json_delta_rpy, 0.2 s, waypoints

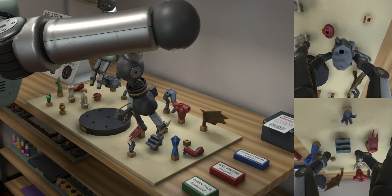R 458 -251 82, 34 1 -94, 0 100 1, 54, tips 0 -37 145, 23 102 130, 0 35 146, -23 102 130. L 606 143 103, -1 0 -100, 100 0 -1, 44, tips 0 32 144, 23 -79 145, 0 -30 146, -23 -79 145. Base. Camera -264 -1044 638, 61 69 -39, 75 -66 0

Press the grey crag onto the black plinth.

{"right": {"position": {"x": 0.0, "y": 0.3, "z": 0.1}, "thumb": {"thumb_x": 0.0, "thumb_y": 0.4, "thumb_z": 0.0}, "index": {"index_x": 0.0, "index_y": 1.6, "index_z": -0.7}, "middle": {"middle_x": 0.0, "middle_y": 0.4, "middle_z": 0.1}, "ring": {"ring_x": 0.0, "ring_y": 1.6, "ring_z": -0.7}}, "left": {"position": {"x": -32.9, "y": -39.2, "z": 1.2}, "rotation": {"roll": -0.1, "pitch": 0.3, "yaw": 0.0}, "grip": 0.23, "thumb": {"thumb_x": 0.0, "thumb_y": -34.4, "thumb_z": -13.7}, "index": {"index_x": 0.0, "index_y": 0.4, "index_z": 0.2}, "middle": {"middle_x": 0.0, "middle_y": 50.1, "middle_z": -27.0}, "ring": {"ring_x": 0.0, "ring_y": 0.4, "ring_z": 0.2}}, "base": {"forward": 0.0, "left": 0.2, "turn_left": 0.0}}
